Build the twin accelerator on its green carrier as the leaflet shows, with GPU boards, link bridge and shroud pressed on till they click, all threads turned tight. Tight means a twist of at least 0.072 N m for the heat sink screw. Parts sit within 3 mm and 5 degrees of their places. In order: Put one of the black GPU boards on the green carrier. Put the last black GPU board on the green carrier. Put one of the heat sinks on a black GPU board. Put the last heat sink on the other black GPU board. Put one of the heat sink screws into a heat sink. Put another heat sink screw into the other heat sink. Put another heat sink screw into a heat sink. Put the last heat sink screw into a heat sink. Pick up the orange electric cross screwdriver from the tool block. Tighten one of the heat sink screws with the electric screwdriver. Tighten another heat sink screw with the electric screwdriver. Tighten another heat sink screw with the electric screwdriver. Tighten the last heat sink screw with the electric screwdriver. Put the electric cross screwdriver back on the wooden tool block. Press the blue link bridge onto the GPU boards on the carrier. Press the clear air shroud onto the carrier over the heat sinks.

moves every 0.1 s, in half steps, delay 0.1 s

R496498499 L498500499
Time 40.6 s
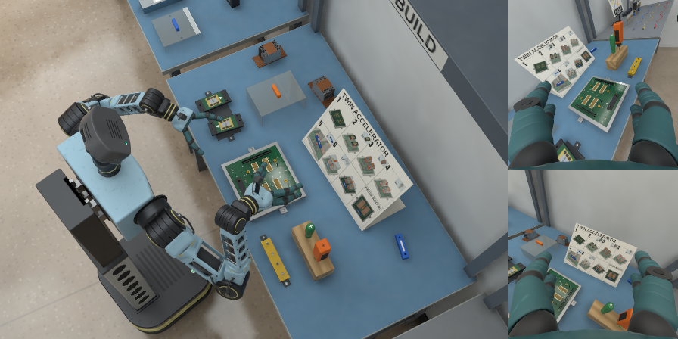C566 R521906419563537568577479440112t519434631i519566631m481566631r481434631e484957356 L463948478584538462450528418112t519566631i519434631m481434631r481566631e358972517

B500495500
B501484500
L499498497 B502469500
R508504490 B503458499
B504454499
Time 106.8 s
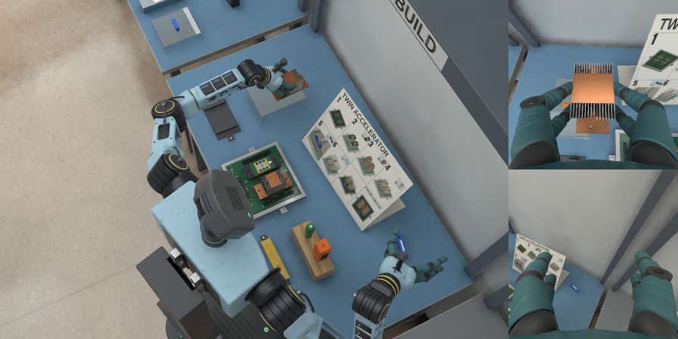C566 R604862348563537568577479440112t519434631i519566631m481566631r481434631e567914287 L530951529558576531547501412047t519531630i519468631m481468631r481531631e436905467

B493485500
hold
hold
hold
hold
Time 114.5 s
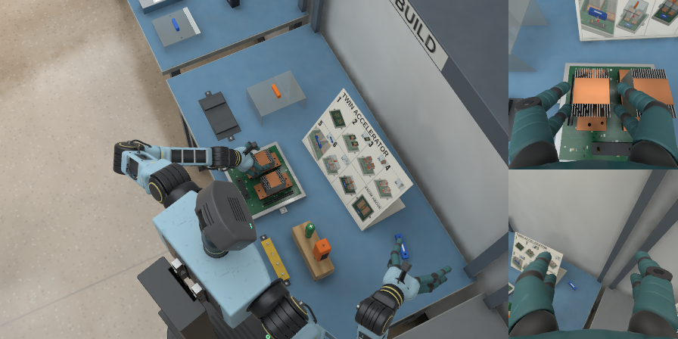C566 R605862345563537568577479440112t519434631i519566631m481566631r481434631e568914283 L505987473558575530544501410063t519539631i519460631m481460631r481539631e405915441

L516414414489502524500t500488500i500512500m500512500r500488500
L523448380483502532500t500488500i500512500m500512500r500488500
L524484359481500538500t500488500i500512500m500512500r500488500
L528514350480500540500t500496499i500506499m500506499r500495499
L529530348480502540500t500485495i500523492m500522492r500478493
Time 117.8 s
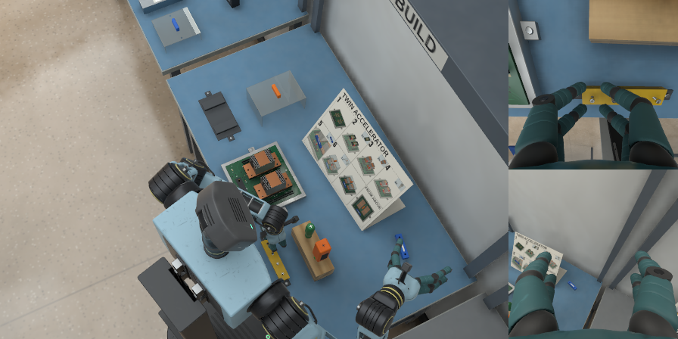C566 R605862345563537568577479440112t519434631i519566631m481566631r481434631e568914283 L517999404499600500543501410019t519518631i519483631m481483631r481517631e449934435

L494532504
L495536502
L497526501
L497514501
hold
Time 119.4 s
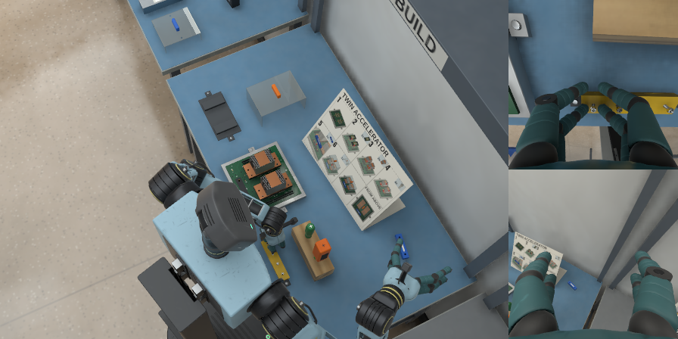C566 R605862345563537568577479440112t519434631i519566631m481566631r481434631e568914283 L517999404500600500543500410010t519513631i519487631m481487631r481513631e449935434

Lt500495500i500505500m500505500r500495500
Lt500495500i500505500m500502500r500498500
Lt500495500i500505500m500499500r500501500
Lt500496500i500505500
Lt500500499i500501500m500504499r500497499
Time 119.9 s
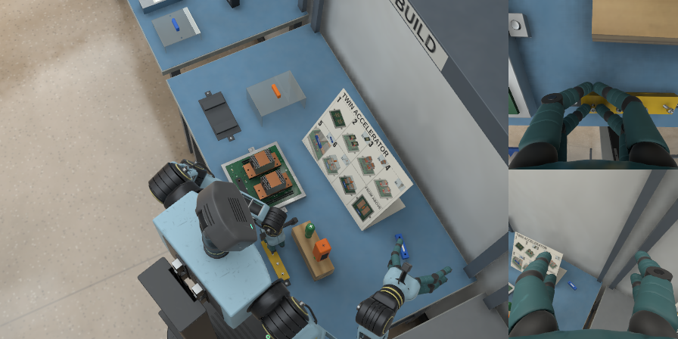C566 R605862345563537568577479440112t519434631i519566631m481566631r481434631e568914283 L517999404500600500543500410000t519506631i519492631m481488632r481512631e449935434

Lt500500499i500500499m500504499
Lt500499499i500502499m500505499r500495499
Li500502499
hold
hold
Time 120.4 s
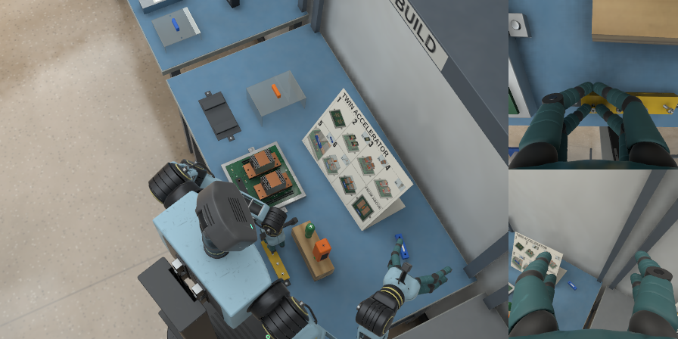C566 R605862345563537568577479440112t519434631i519566631m481566631r481434631e568914283 L517999404500600500543500410000t519507631i519493631m481489632r481511632e449935434

L498486499
L497468501
L497440503
L498420510
L500410534
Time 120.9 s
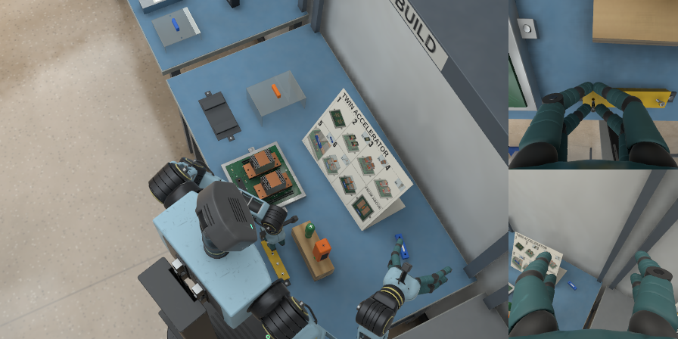C566 R605862345563537568577479440112t519434631i519566631m481566631r481434631e568914283 L517999404500600500544500410000t519507631i519493631m481489632r481511632e448934437

L503410565
L507426597
L508446617e486464548
L510458630500502500500e485464545
L511464633
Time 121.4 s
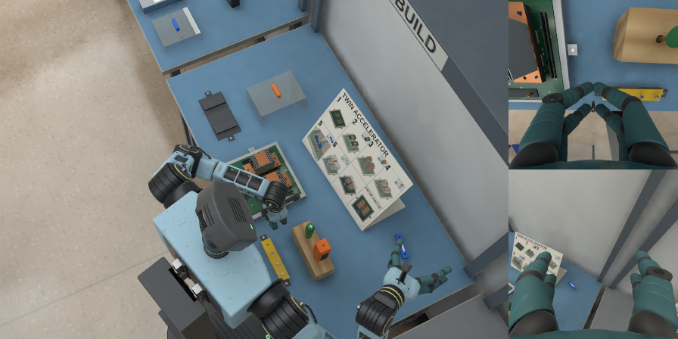C566 R605862345563537568577479440112t519434631i519566631m481566631r481434631e568914283 L519986423500600499543499410000t519507631i519493631m481489632r481511632e446927446

L510466635
L511466633
L511468633
L511470633
L510476635
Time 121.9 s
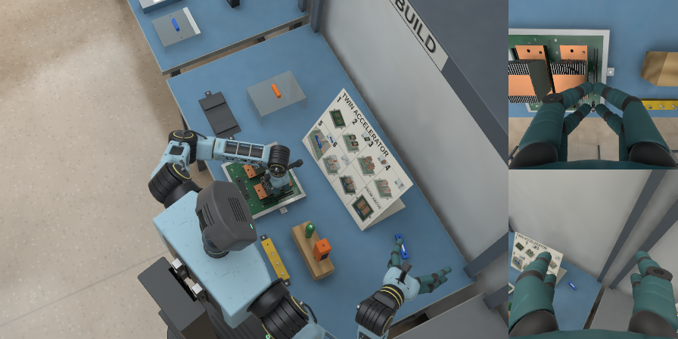C566 R605862345563537568577479440112t519434631i519566631m481566631r481434631e568914283 L521980448500600499543499410000t519507631i519493631m481489632r481511632e445920453

L510482635
L511498633
L509516626503500499500
L507534604
L505544577
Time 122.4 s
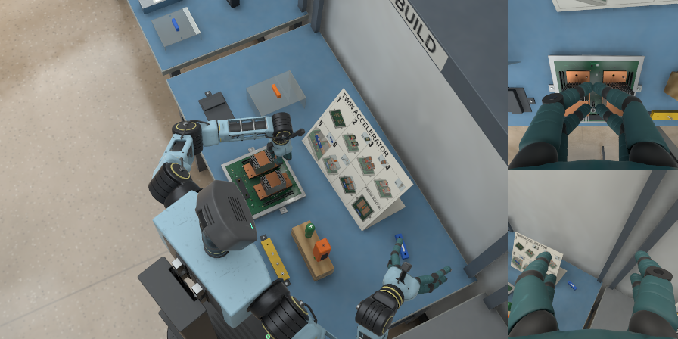C566 R605862345563537568577479440112t519434631i519566631m481566631r481434631e568914283 L524980478500600499543499410000t519507631i519493631m481489632r481511632e451914458

L501544548
L501538526
L499534513
L500534506
L499534504
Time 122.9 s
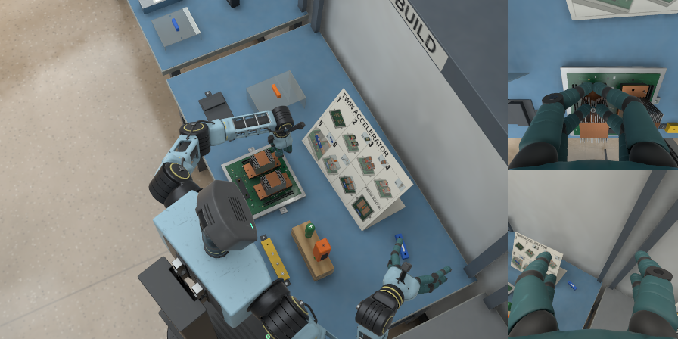C566 R605862345563537568577479440112t519434631i519566631m481566631r481434631e568914283 L524988485500600499543500410000t519507631i519493631m481489632r481511632e455915457

L497534501
L498534499
L496532499
L496522499
hold
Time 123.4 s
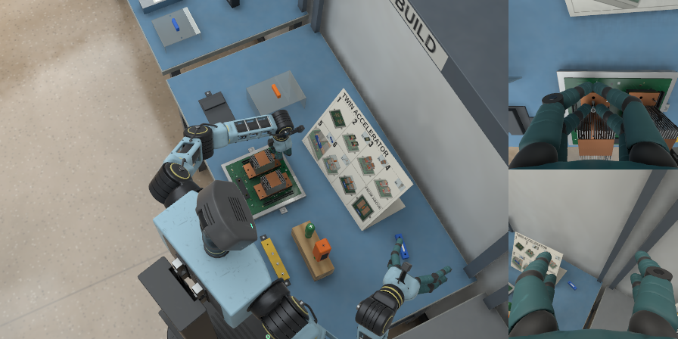C566 R605862345563537568577479440112t519434631i519566631m481566631r481434631e568914283 L524995485500600500543500410000t519507631i519493631m481489632r481511632e457916455

hold
L498500499
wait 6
L498500499
L500504500
L500506500
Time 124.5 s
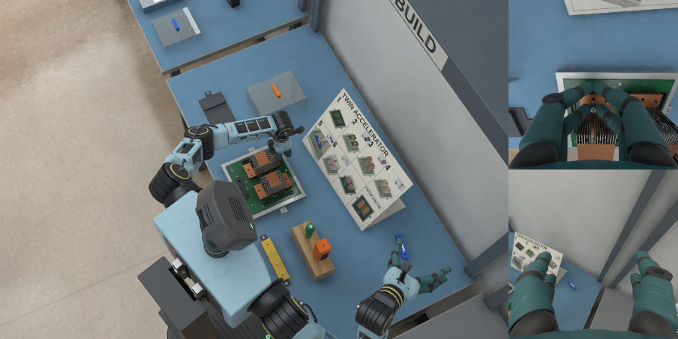C566 R605862345563537568577479440112t519434631i519566631m481566631r481434631e568914283 L524996485500600500543500410000t519507631i519493631m481489632r481511632e458917455

hold
L496504499
L494506498
L493510497
L494512498
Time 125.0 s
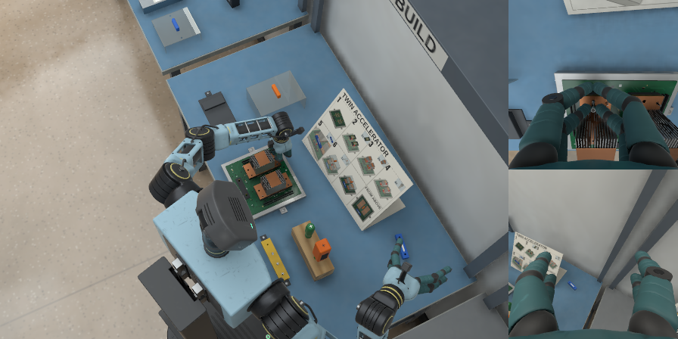C566 R605862345563537568577479440112t519434631i519566631m481566631r481434631e568914283 L524998485500600500543500410000t519507631i519493631m481489632r481511632e458917454

L496512499
L498510499
hold
hold
hold
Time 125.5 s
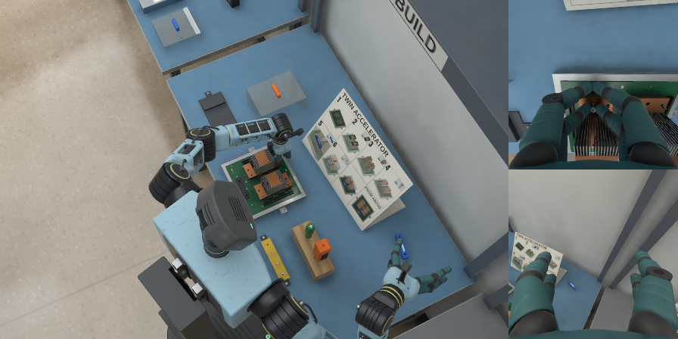C566 R605862345563537568577479440112t519434631i519566631m481566631r481434631e568914283 L524999485500600500543500410000t519507631i519493631m481489632r481511632e459918454

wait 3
Lt500499500i500500499m500503499r500497499
Lt500504500i500496500m500499499r500501499
Lt500509500i500492500m500495499r500505499
Lt500510500i500491500m500494499r500506499
Lm500494500r500505500
Li500496500m500497500
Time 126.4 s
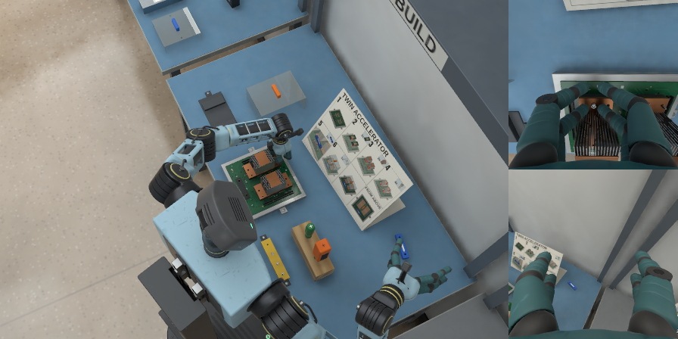C566 R605862345563537568577479440112t519434631i519566631m481566631r481434631e568914283 L524999485500600500543500410016t519516631i519484631m481484631r481516631e459918454

hold
Lt500501500
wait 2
L498488499
L498476499
L498452499e484494509
L499428497
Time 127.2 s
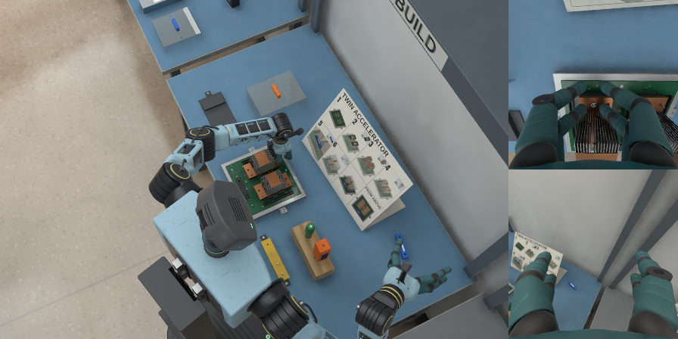C566 R605862345563537568577479440112t519434631i519566631m481566631r481434631e568914283 L524998485500600500543500410019t519518631i519483631m481483631r481517631e458917454

L498400495
L498382482500502500500
L496398445500508500500
L493428403499516502500
L491464368497522501500
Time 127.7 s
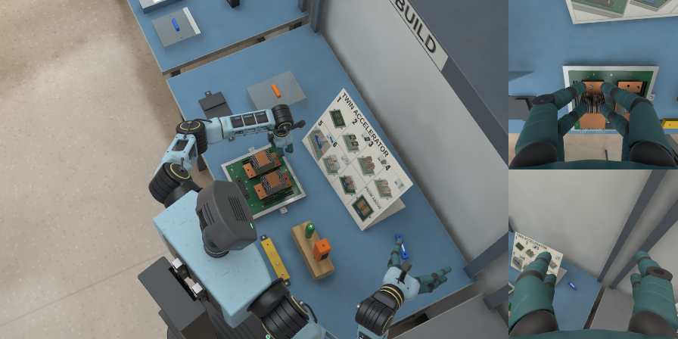C566 R605862345563537568577479440112t519434631i519566631m481566631r481434631e568914283 L524978480501600501540501409019t519518631i519483631m481483631r481517631e449913459

L491490351497524501500
L492504344497524501500e489530479
L492510343497524501500
L493512341497526501500
L492512343497526501500
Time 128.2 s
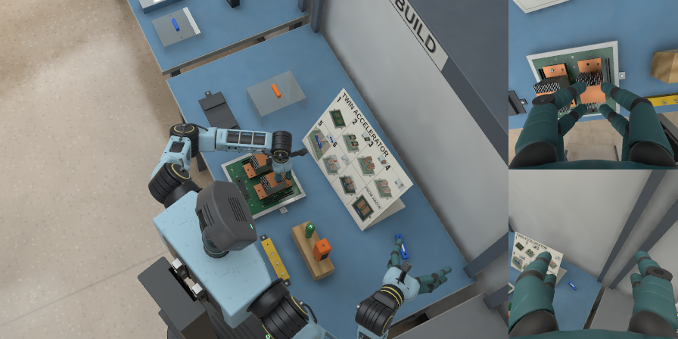C566 R605862345563537568577479440112t519434631i519566631m481566631r481434631e568914283 L523976453501600501526501404019t519518631i519483631m481483631r481517631e446917456

L492512343497526501500
L491512344497526501500
L491512344498524499500
L491512346498524499500e538540446
L491516351498524499500e547532452
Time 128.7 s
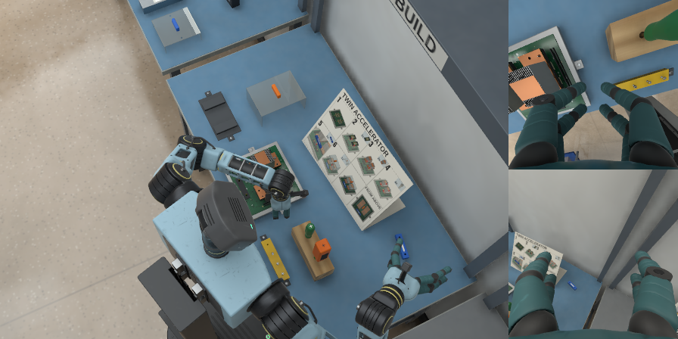C566 R605862345563537568577479440112t519434631i519566631m481566631r481434631e568914283 L522979421500600500508500400019t519518631i519483631m481483631r481517631e451924449

L493520362498522499500e551522457
L492534392500518500500
L494546427500512500500
L494556459
L496562481498504499500
